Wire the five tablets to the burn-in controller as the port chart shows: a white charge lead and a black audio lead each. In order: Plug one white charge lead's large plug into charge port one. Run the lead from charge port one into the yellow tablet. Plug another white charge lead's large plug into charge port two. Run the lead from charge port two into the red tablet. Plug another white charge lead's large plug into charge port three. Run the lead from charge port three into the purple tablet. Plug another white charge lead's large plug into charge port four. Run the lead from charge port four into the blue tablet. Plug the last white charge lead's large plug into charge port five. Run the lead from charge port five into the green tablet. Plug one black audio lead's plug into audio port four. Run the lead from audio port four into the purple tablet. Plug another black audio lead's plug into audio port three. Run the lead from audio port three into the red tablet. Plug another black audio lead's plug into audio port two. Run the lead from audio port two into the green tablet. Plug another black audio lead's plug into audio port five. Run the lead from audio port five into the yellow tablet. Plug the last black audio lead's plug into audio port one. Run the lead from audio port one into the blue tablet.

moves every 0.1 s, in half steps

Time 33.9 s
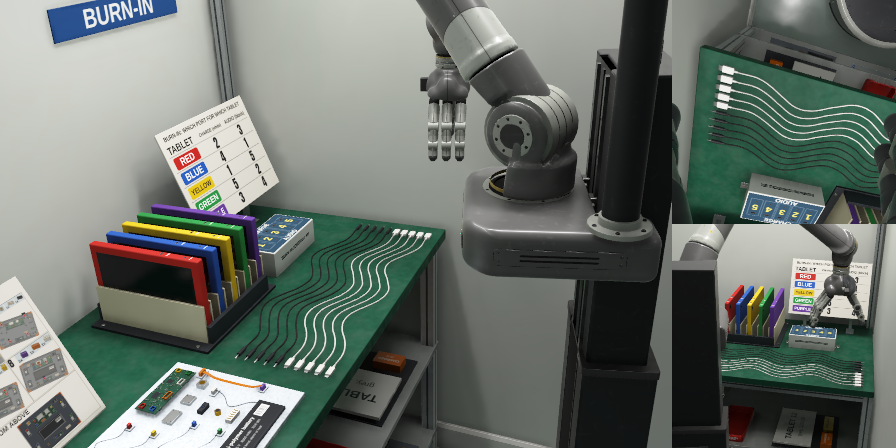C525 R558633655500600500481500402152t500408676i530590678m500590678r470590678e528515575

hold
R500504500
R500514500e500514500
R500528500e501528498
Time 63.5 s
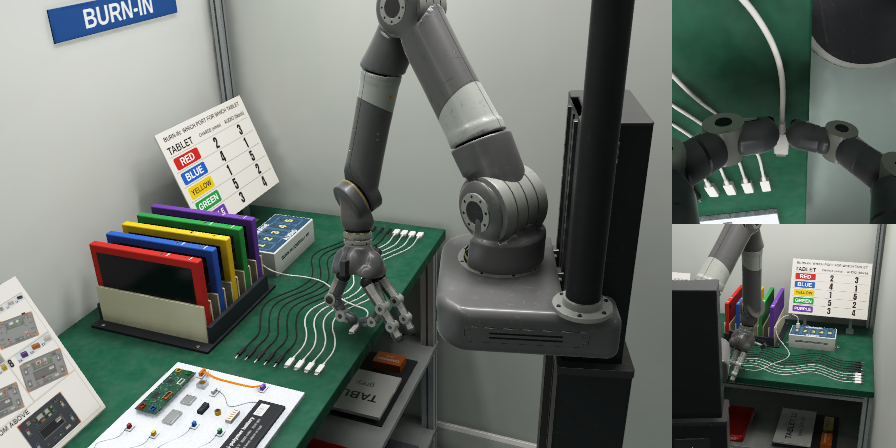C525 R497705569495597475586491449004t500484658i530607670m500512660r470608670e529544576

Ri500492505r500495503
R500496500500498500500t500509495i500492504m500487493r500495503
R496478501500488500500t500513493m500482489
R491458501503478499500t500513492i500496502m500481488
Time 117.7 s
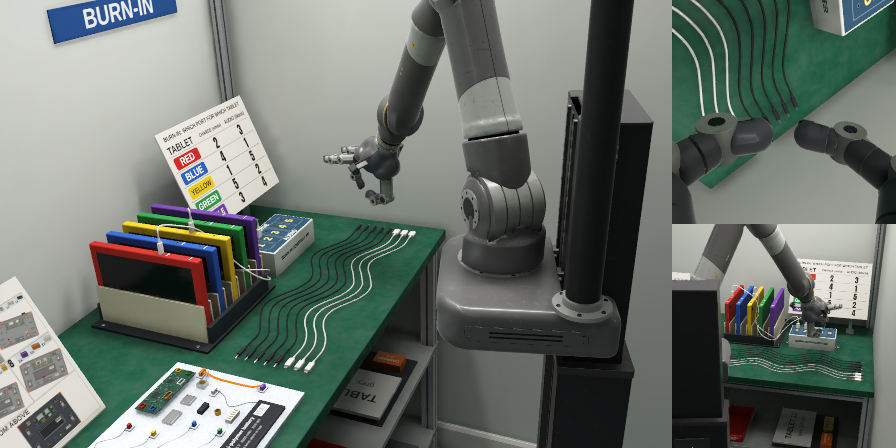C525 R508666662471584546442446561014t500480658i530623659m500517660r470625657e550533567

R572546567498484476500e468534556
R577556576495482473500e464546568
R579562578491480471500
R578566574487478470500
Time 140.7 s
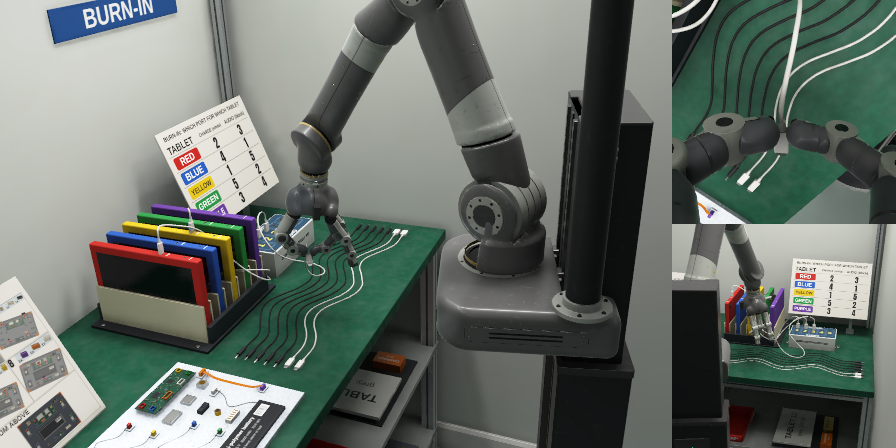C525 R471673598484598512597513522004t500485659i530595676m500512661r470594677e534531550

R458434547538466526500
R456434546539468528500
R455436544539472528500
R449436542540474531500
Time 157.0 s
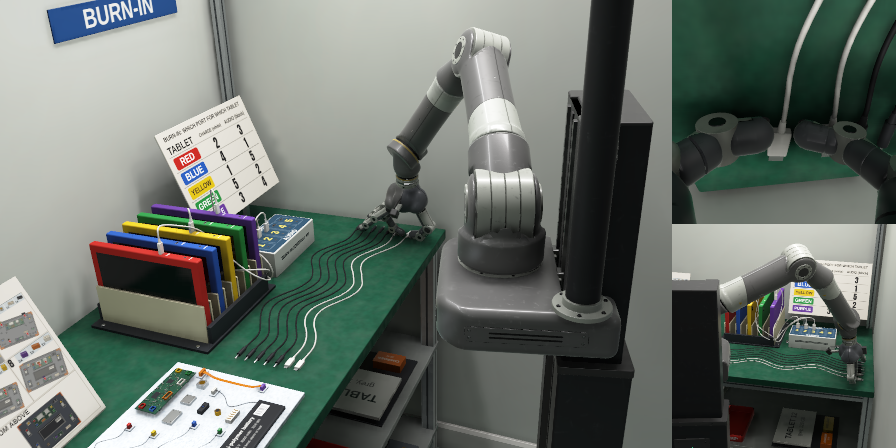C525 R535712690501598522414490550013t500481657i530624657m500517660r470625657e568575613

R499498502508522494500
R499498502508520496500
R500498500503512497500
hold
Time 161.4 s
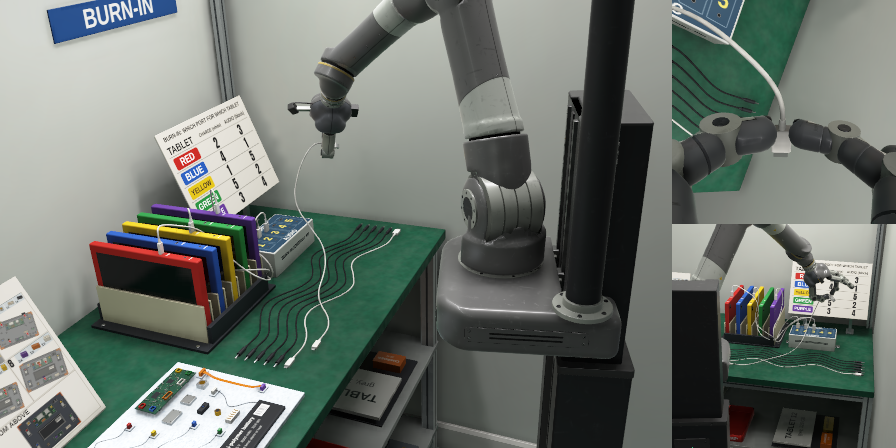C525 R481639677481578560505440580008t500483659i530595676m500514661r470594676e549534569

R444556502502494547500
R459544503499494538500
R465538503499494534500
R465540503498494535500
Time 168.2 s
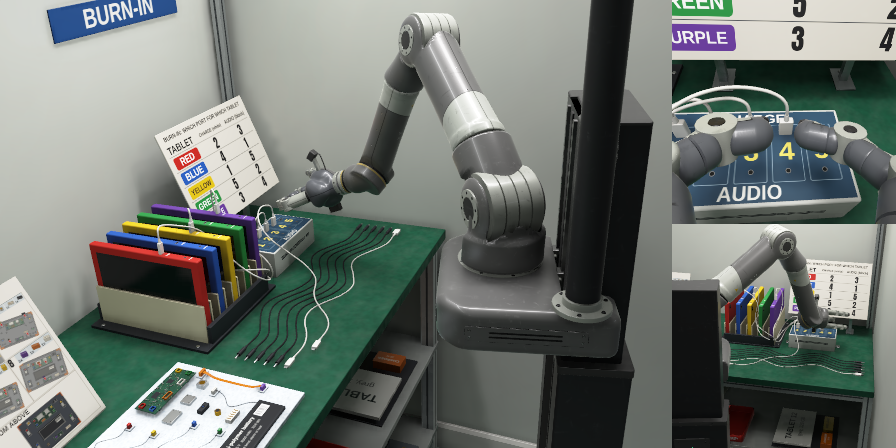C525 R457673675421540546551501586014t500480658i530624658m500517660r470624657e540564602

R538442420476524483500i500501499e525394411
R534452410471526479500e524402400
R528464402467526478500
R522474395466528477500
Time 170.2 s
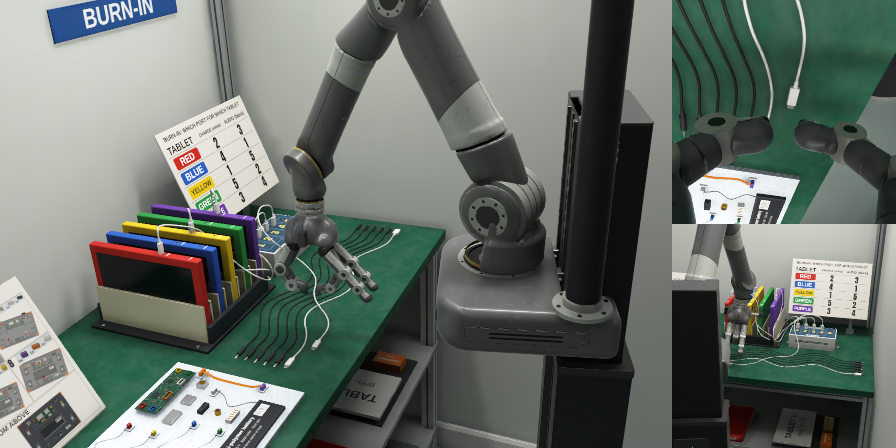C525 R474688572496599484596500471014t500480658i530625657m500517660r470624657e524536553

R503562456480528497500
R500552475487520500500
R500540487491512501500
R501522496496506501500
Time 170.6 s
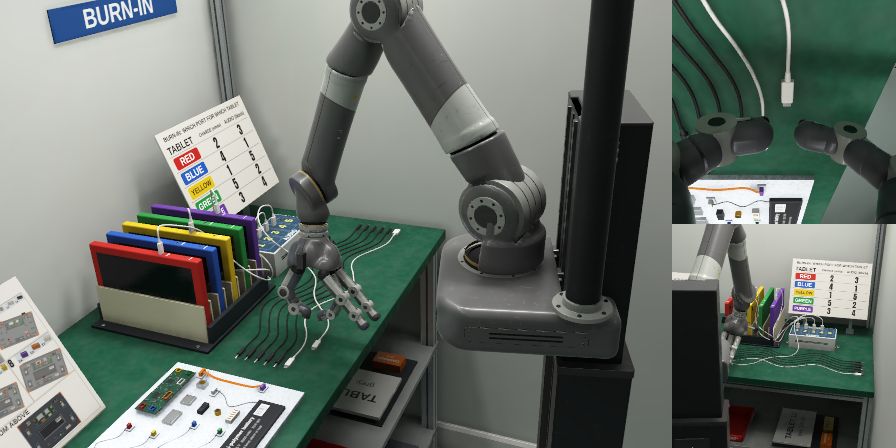C525 R474697567494597477591496460014t500480658i530625657m500517660r470624657e517542561

hold
hold
hold
R502520501500498500500t500501500m500498499
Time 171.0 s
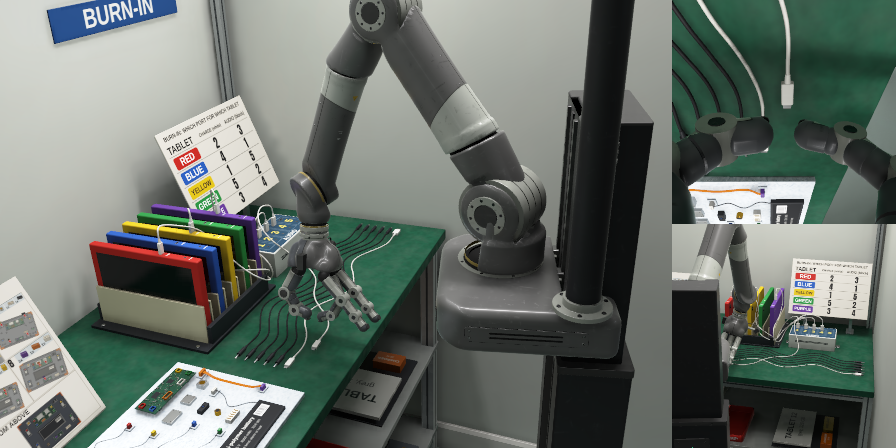C525 R474699567494597476591496459014t500480658i530625657m500517660r470624657e516542562

R506542500500496500500t500503499i500496503m500495498r500497502
R508550503500496500500t500501500i500499500m500498499r500500499
R507546505500496500500t500503499i500496503m500495498r500497503e484532539
R506536502t500500501i500503498m500502501r500503498e491526533
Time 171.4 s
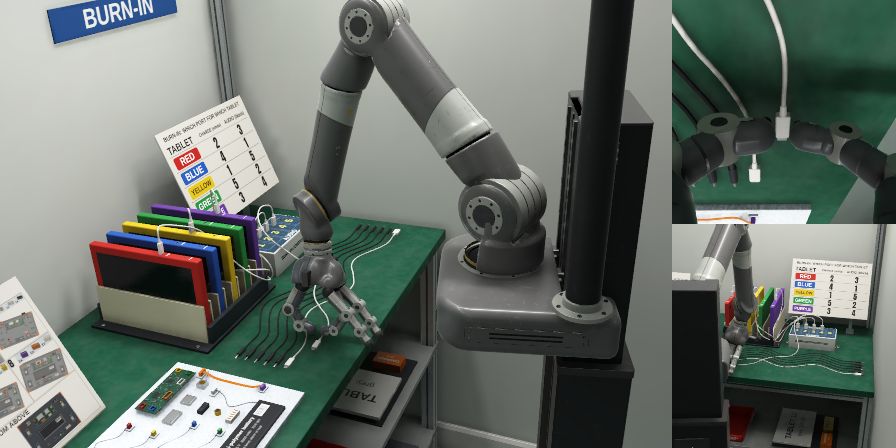C525 R476709567495597476592495462008t500482657i530622659m500513659r470623658e512549569

R502522501m500502501e492516518
R500512500e493508508
R500508500e497504503
Re499502502
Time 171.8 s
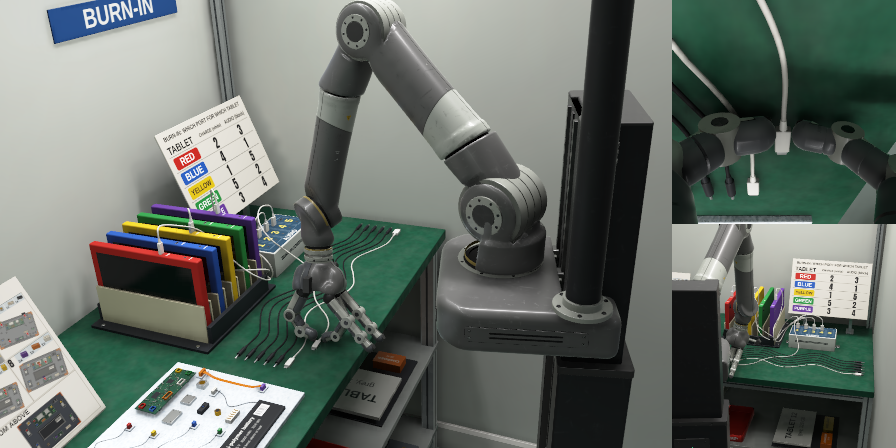C525 R476712567495597476592495462011t500482658i530625657m500516660r470625657e510552571

R501500498
hold
hold
R499500502t500505499m500496500
R499502502m500495500
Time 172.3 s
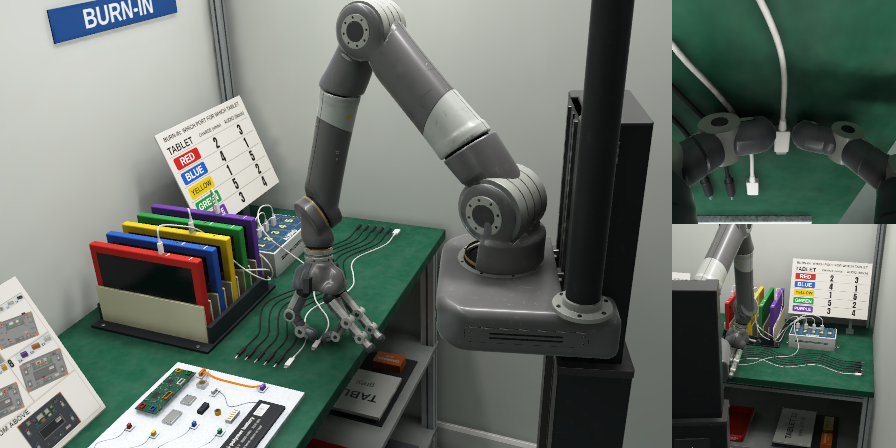C525 R476712567495597476592495462010t500482658i530625657m500515660r470625657e510552571

Rt500505500
Rt500504500m500495500
R500500500499500497500t500501499i500499501m500496498r500499501
R500498500498500495500t500503497i500496504m500492495r500496504
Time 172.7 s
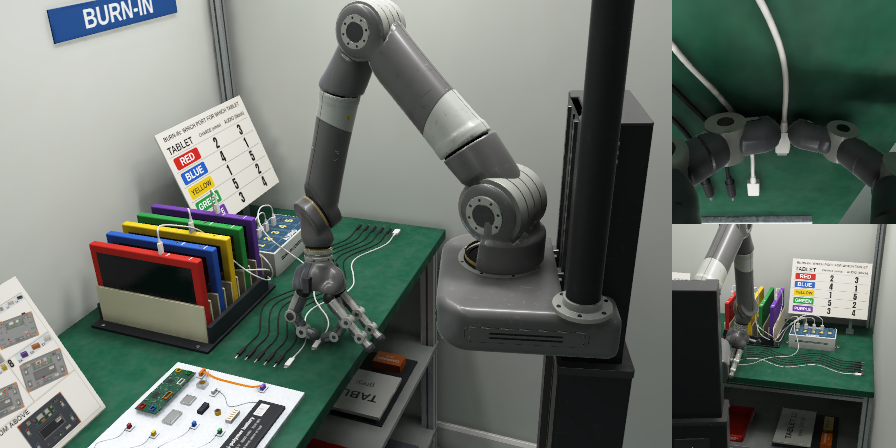C525 R476712567495597476592495462004t500485659i530625657m500513661r470625657e510552571

R498488499498500493500t500505496i500491507m500489493r500491507
R499476502498500495500t500506496i500491508r500491508
R500468500t500507496i500492506m500489494r500492506
R500470500i500492506r500492506
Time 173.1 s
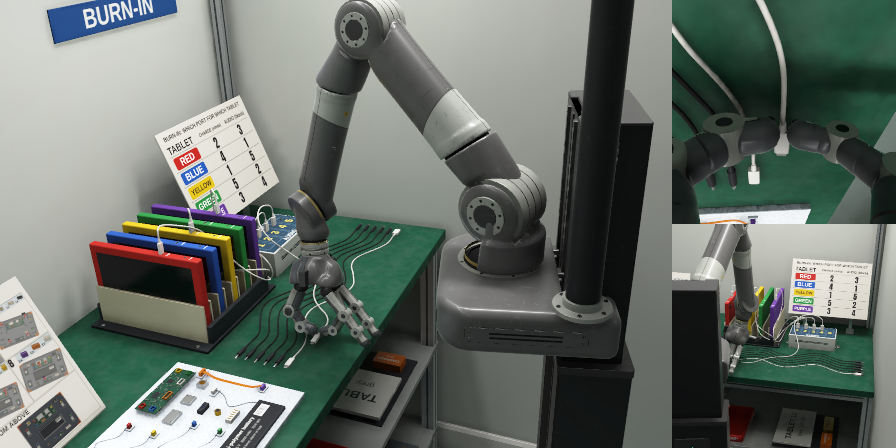C525 R476708567499597474592491462004t500485658i530617664m500512660r470617664e510549568

R500482500i500492505r500492505
Ri500492505r500492505
Ri500492505r500492505
Ri500492505r500492505
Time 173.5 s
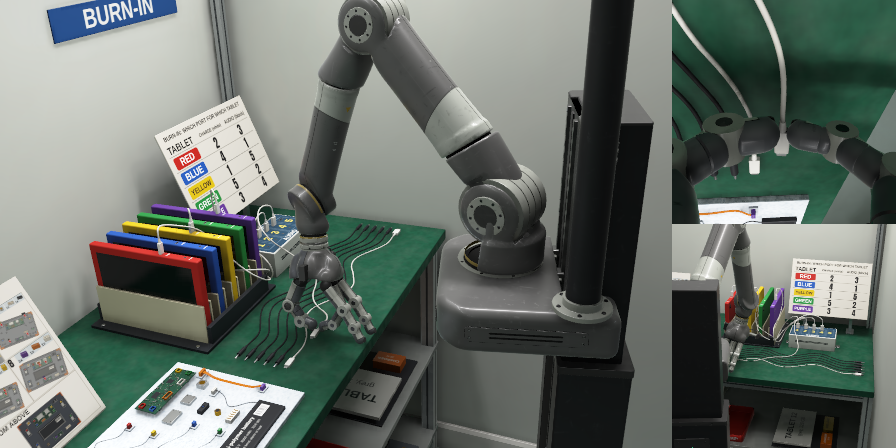C525 R476705567499597474592491462004t500485658i530606671m500512660r470606671e511548566

R498496499501498498500t500509495i500493504m500487493r500493504
R498476499503490499500t500513492i500496502m500482489r500496502
R495456502504480499500i500498501m500481488r500498501
R489434507506468500500t500513491i500498501m500480488r500498501
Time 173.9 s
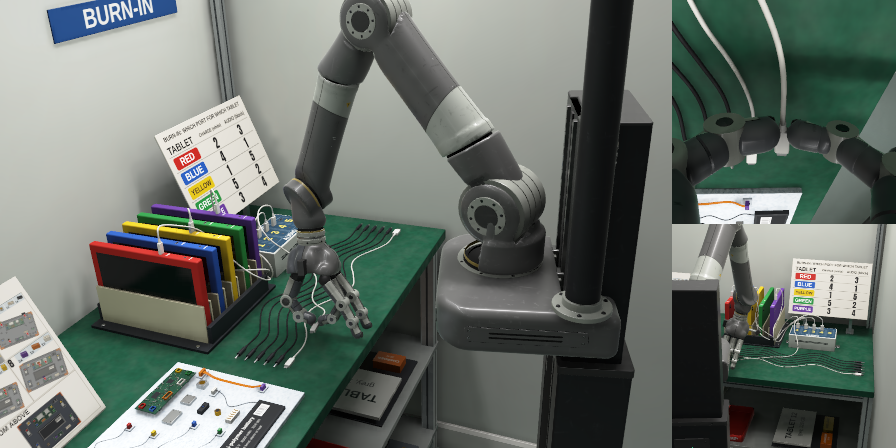C525 R476700568501597476595491469004t500485659i530600674m500512660r470600674e513545562

R480420510509458499500i500497501r500497501
R473414512515452501500
R467412516518448504500
R464414517518446508500t500514491i500497501r500497501
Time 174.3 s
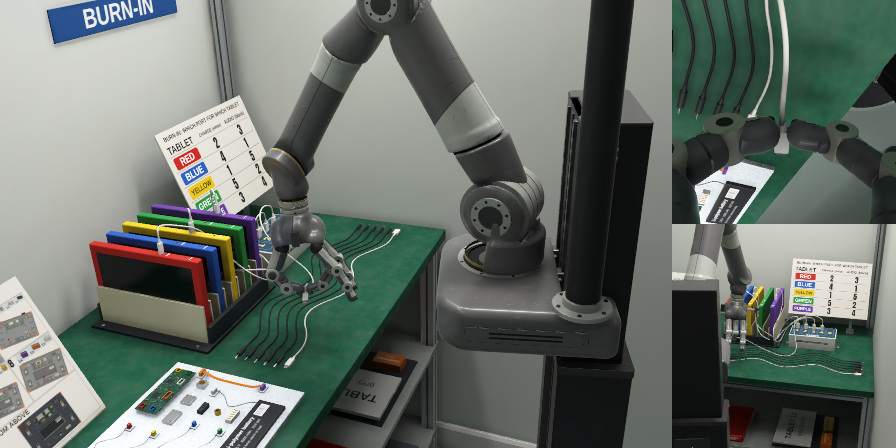C525 R470681571506599487600494503004t500485659i530597675m500512660r470597675e521536550

R459416520519446511500
R455420520523448514500
R453424520523450519500
R453428520524454523500
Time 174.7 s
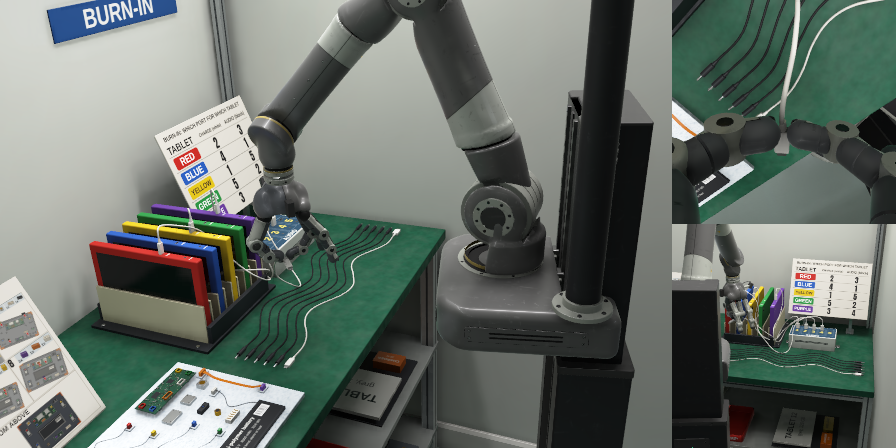C525 R460663575496600505590502543004t500485659i530595676m500512661r470595676e531530542

R450432523526456528500
R446436521527458533500
R442440520526462535500
R439446523527466539500
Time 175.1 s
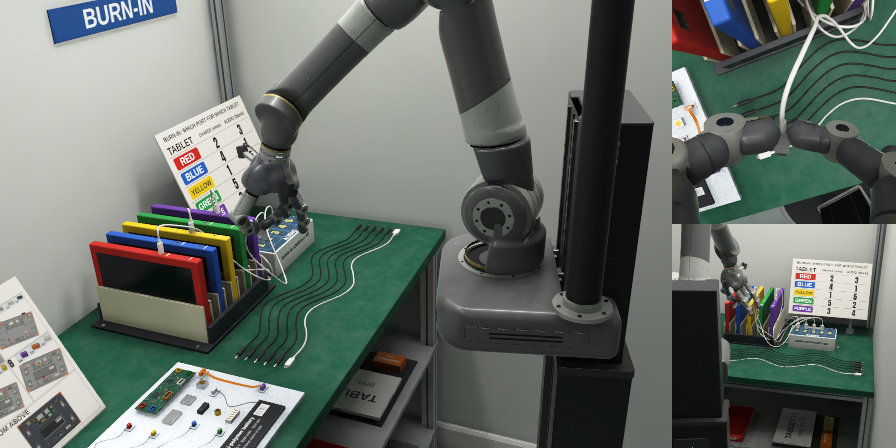C525 R447649581469593519570509570004t500485659i530594676m500512661r470594676e542526536

R436454524528468542500
R431460522529472544500
R427470521530478547500
R428482519529484544500
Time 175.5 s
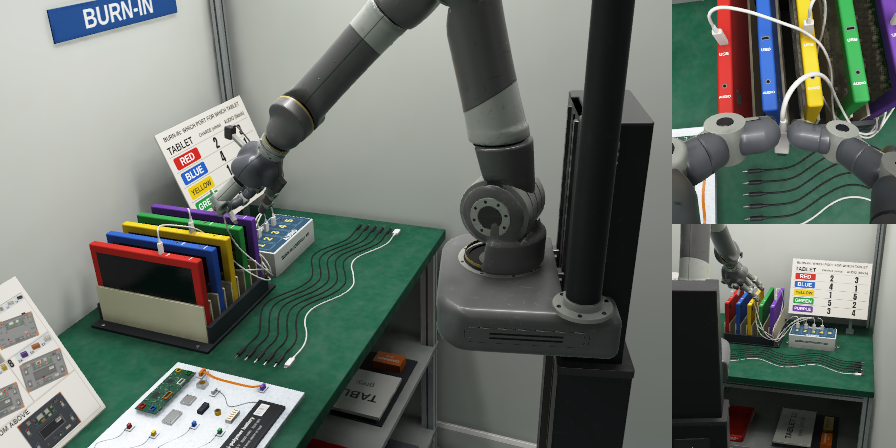C525 R431639586437573527550510586004t500485659i530594676m500512661r470594676e544526536

R430492518528488542500
R431506516529490540500
R433518515529494538500
R435528515529498533500
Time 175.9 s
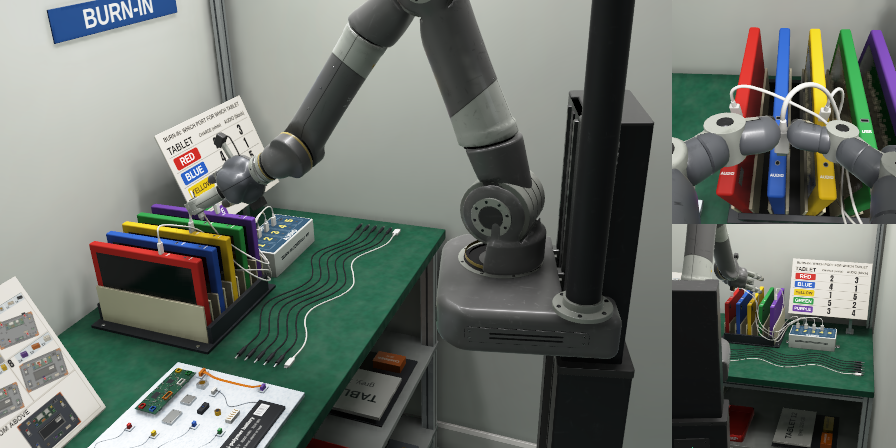C525 R415639589418545534540503592004t500485659i530594676m500512661r470594676e530531544

R439540517525500530500
R446550515523502525500
R462550512517502517500
R476540507511502512500
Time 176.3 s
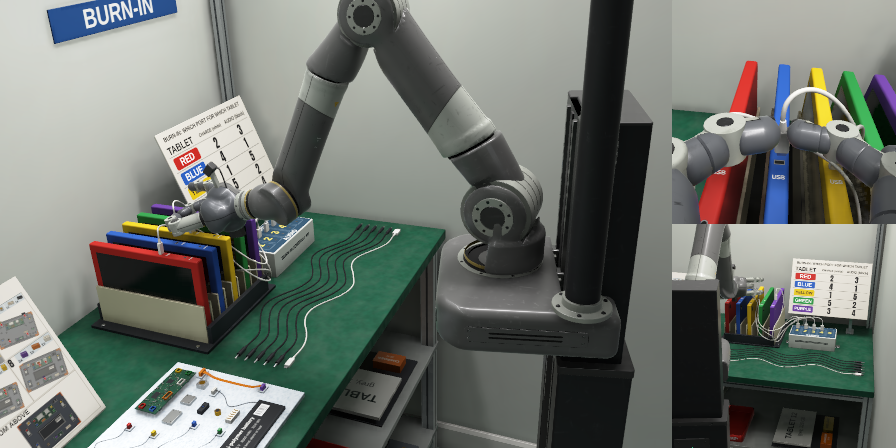C525 R403647593412524540540494592004t500485659i530594676m500512661r470594676e509543552

R490522505506502506500
R497510501
R500502500
hold
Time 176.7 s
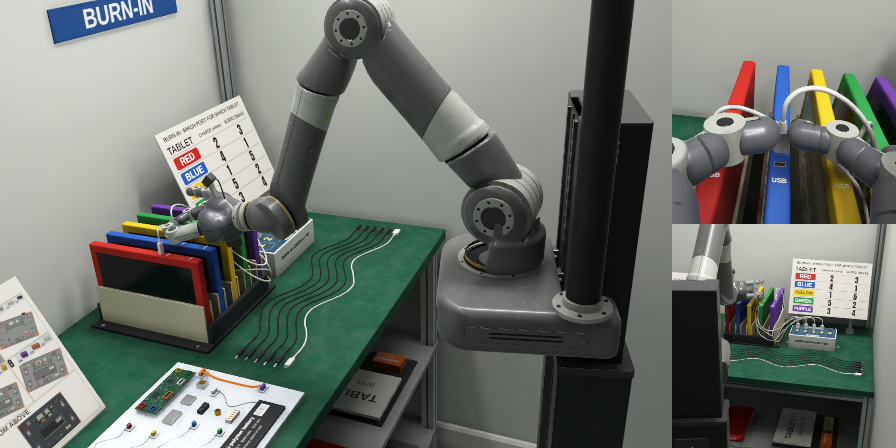C525 R402650593411521541541493591004t500485659i530594676m500512661r470594676e505547554

Rm500479487r500506497
Rr500512494
Rr500512494
Rr500512493
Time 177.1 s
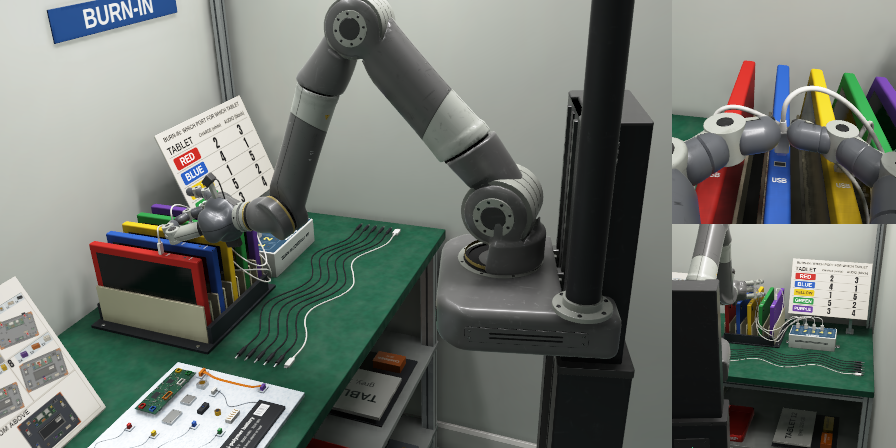C525 R402650593411521541541493591004t500485659i530594676m500512661r470604672e505547554

Rr500511493
Rr500511492
Rr500511492
Rr500511492
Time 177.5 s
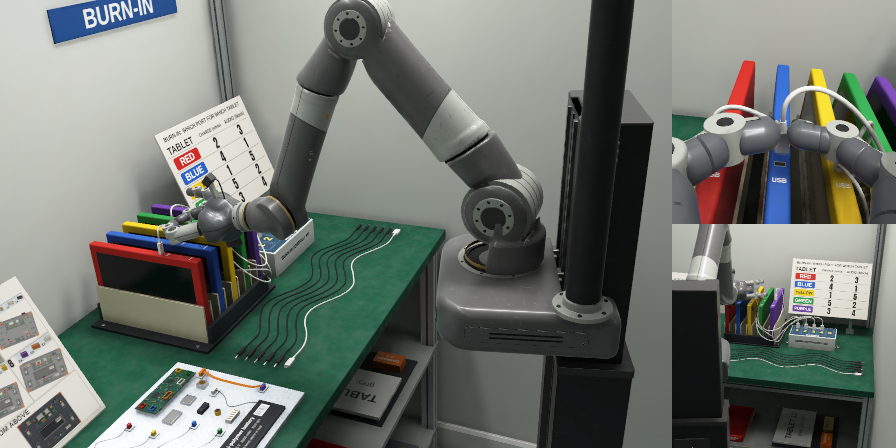C525 R402650593411521541541493591004t500485659i530594676m500512661r470616663e505547554

hold
hold
R500508500497500501500
R502514501496500501500
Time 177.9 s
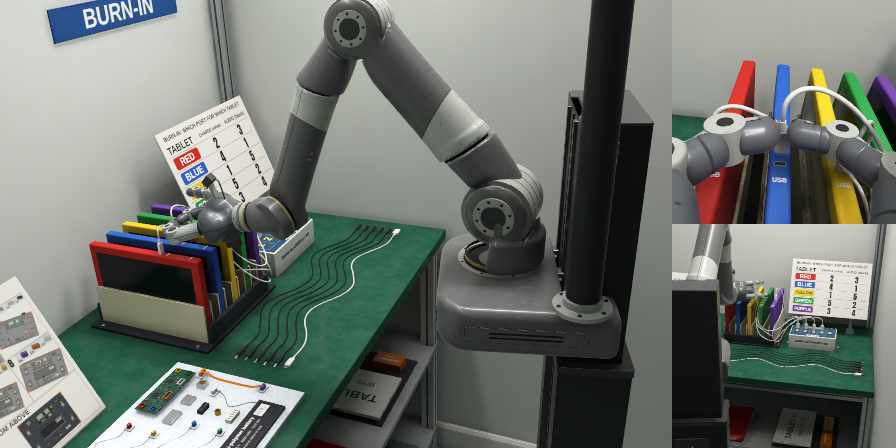C525 R402651593411521541541494591004t500485659i530594676m500512661r470624657e505547554

R502512501
R500508500
R497506501
R497506501
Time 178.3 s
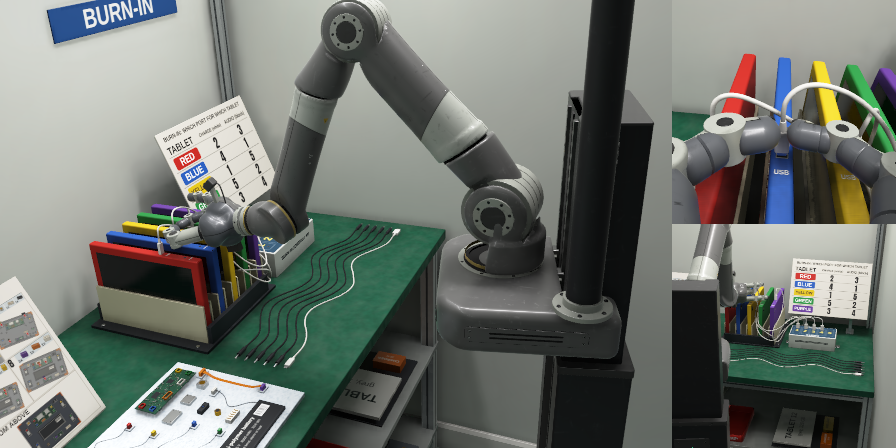C525 R402653593411522541541495591004t500485659i530594676m500512661r470624657e503549555

R499506502
R502508501
hold
hold
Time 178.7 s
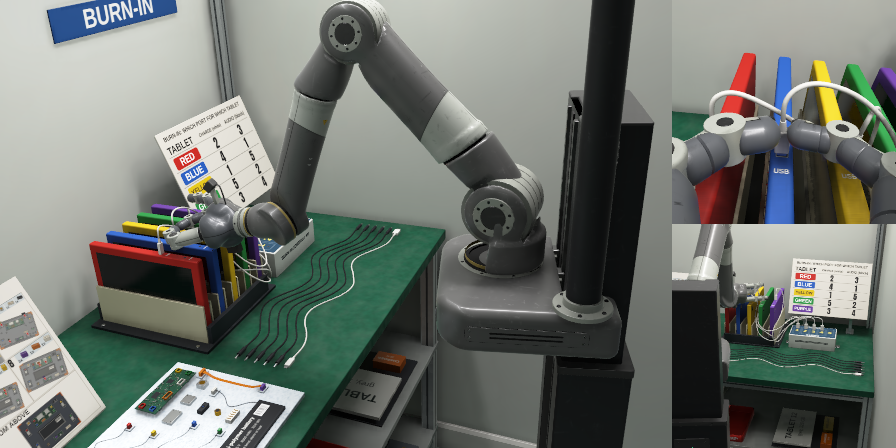C525 R402654593411521541541495591004t500485659i530594676m500512661r470624658e503549555

R500510500
R501514503
R501516503
R501516503498500499500
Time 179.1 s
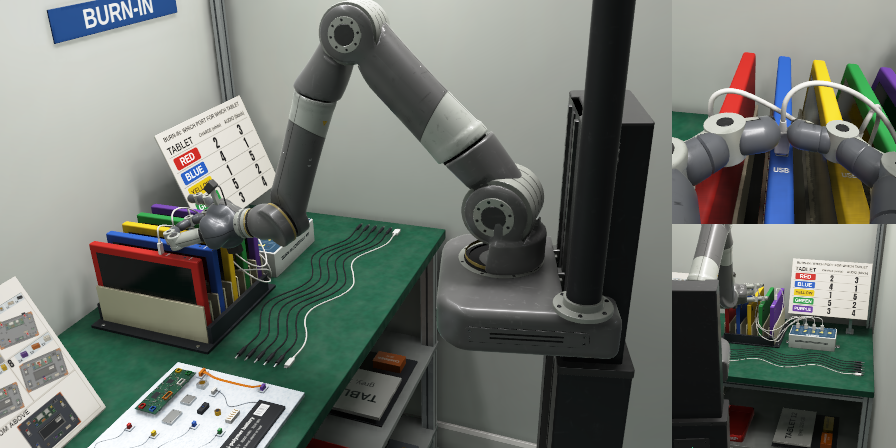C525 R402654593411521541541495591004t500485659i530594676m500512661r470624658e502550556

R502516501
R502516501
hold
hold
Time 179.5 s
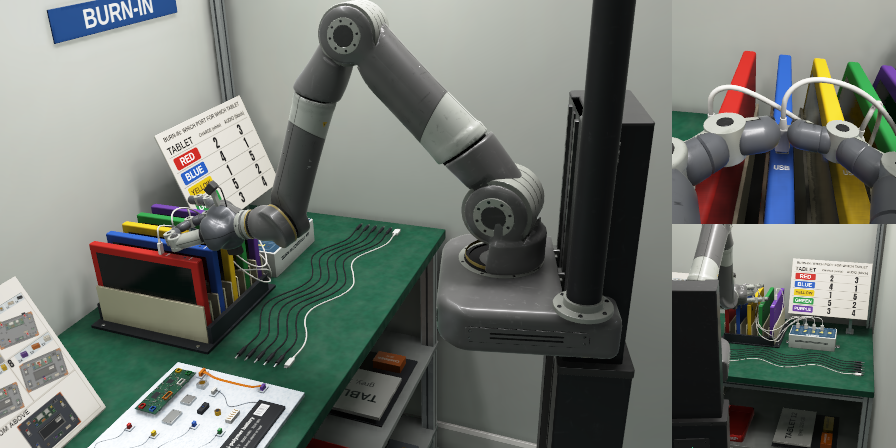C525 R402655593411521541540495591004t500485659i530594676m500512661r470624657e502550556

hold
R501516503
R501518503
R501516503r500502498
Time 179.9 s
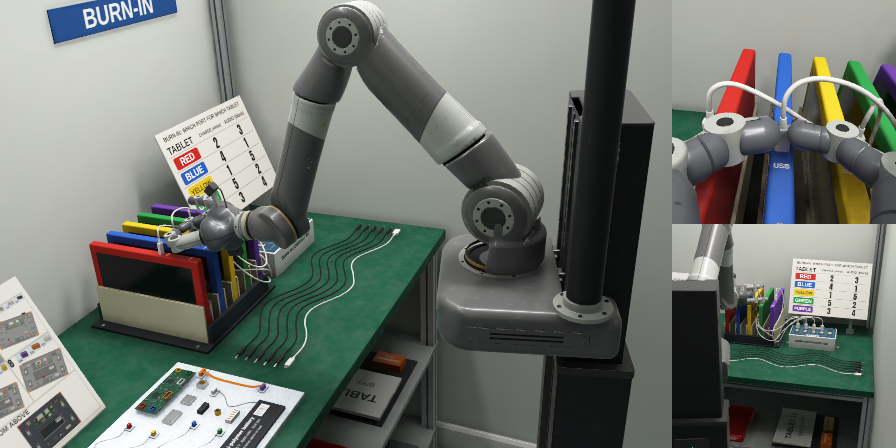C525 R402656594411521541540494591004t500485659i530594676m500512661r470625657e502551556

R502516501m500487493r500504496
hold
Rr500504496
R501514503
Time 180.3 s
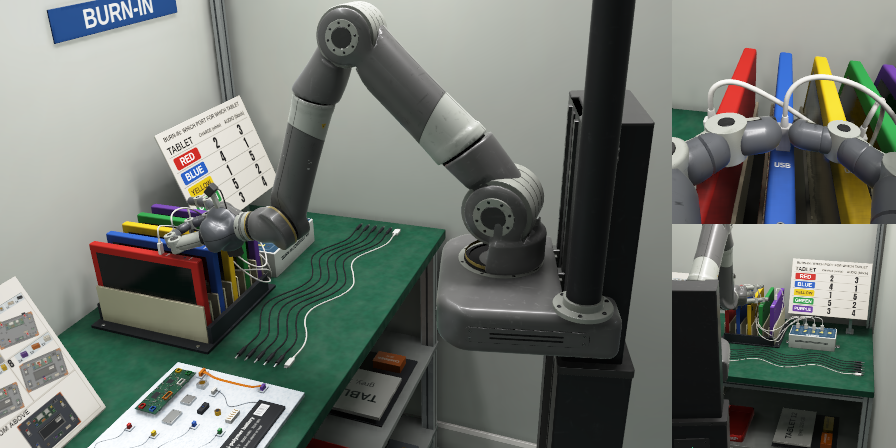C525 R402656593411521540540494591004t500486659i530594676m500513661r470628654e501551556

Rm500485492
hold
hold
hold
R503508503t500494499i500524486m500504499r500496504
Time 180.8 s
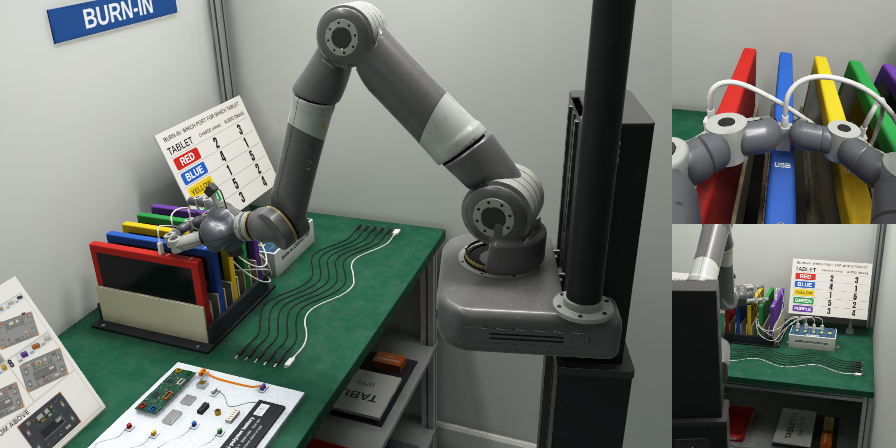C525 R402656593411521541540494591004t500486659i530595676m500513661r470628653e501551556

R503502503t500493499m500505499r500495505
R501500503t500492499i500520488r500495505
R500498500t500495500i500514489r500497503
R500498500t500499500m500501500r500496503
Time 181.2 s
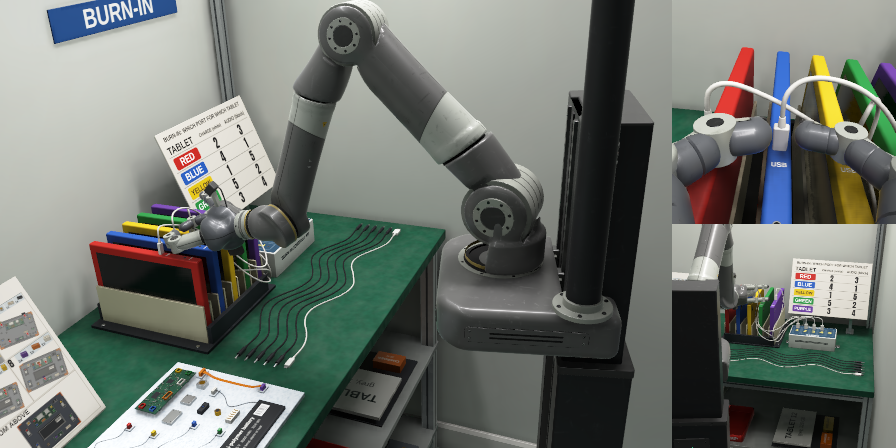C525 R402655594411522541541494591016t500479657i530621661m500518660r470625657e502550556

R501496498t500501500m500499500r500496503
R506492496r500497502
R513488494r500499500
R522476491r500502498
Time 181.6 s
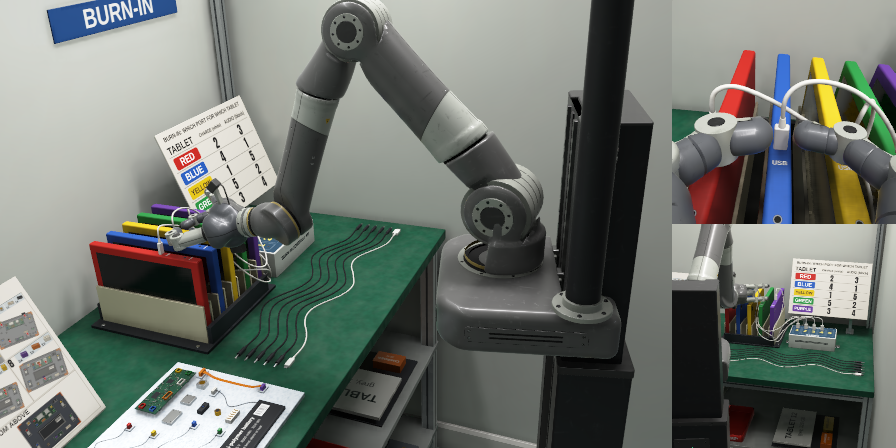C525 R404653593411522541541495591014t500480657i530625657m500517660r470621659e504549555

R530466487500500500500r500503498
R534460487505498493500
R539460492510496482500
R554460502515494469500
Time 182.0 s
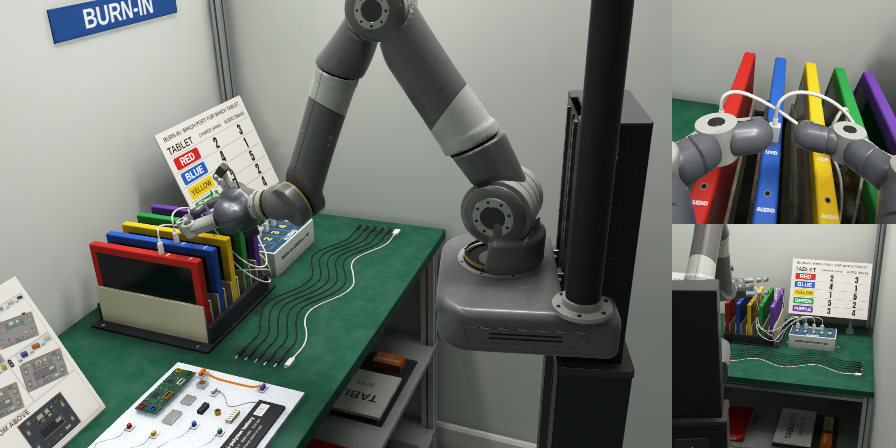C525 R413645590413528540538486592014t500480658i530625657m500517660r470624657e514540550

R572460512519492458500
R584468525519492452500
R589482537517492446500
R588492550515494444500r500500499
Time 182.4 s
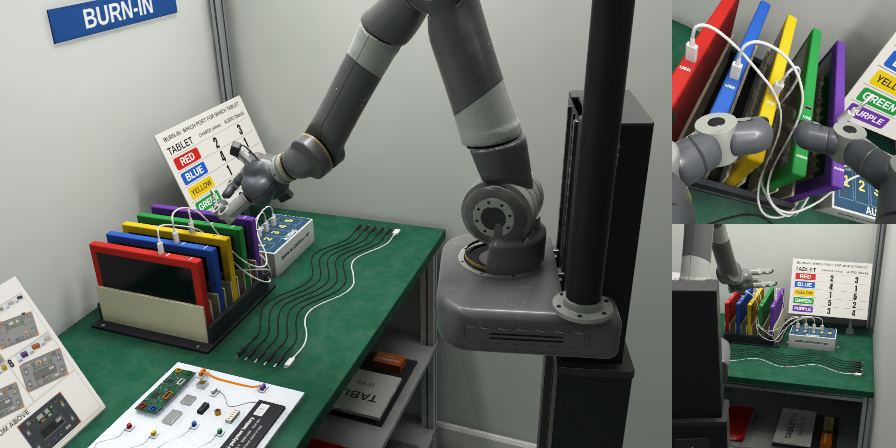C525 R432640597425552541522462590014t500480658i530625657m500517660r470624657e536528540

R588500556513494445500
R568504547506496458500r500501499
R544504537504498472500
R532506530502498477500
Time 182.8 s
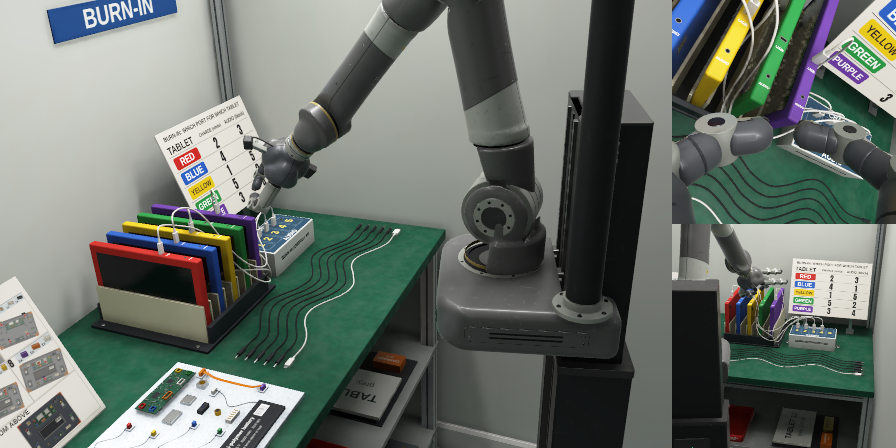C525 R445641606440569542507453588014t500480658i530625657m500517660r470625656e546526536

R532506528503498480500
R534506529502498482500
R539508535502498477500
R561516557503496467500
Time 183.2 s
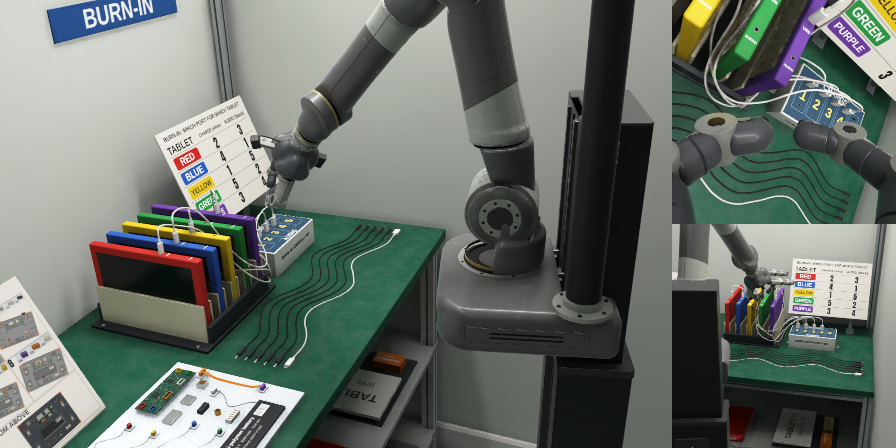C525 R454642613452577541497451587014t500480658i530625657m500517660r470625657e546526535

R579524576503492456500
R590528589501490456500
R587532590500488458500
R585536589497486459500
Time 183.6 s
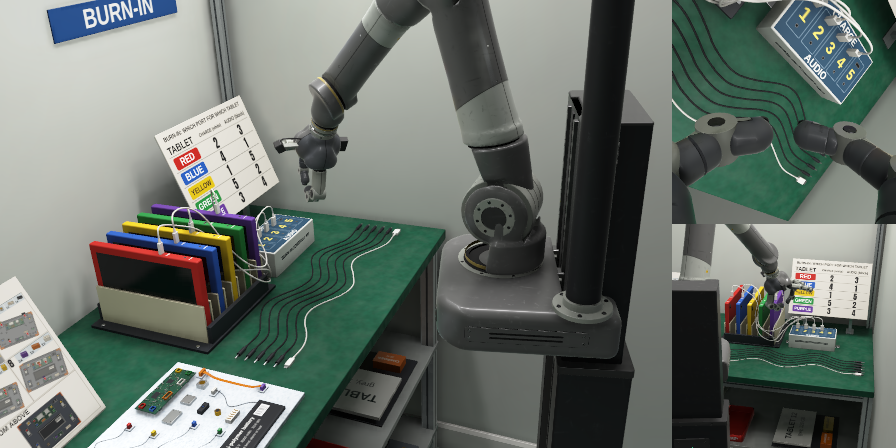C525 R474649631475589538473456586014t500480658i530625657m500517660r470625657e541527541

R585538591497486461500
R584540593497484465500
R584542593496480469500
R581546594495478473500
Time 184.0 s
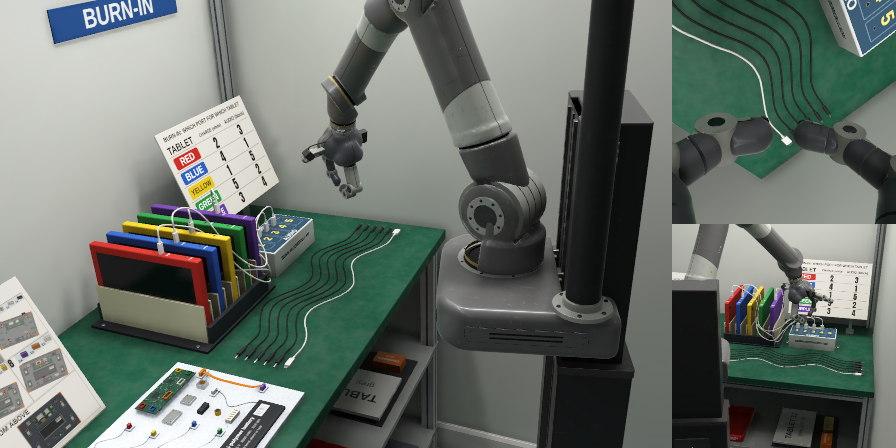C525 R494659652494594533451469581014t500480658i530625657m500517660r470625657e532533555

R580548594494476475500
R580552594493472476500
R576556592493470483500
R573560593494470487500
